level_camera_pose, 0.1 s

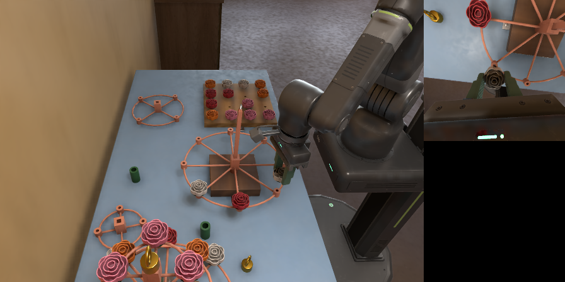R 193 584 513, 0 100 0, -26 0 97, 39. Base. Camera 727, 1 68 73, 100 -2 0
R548646378500600500474500597039 B500500500

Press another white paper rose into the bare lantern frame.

R548653378499600500474500597038
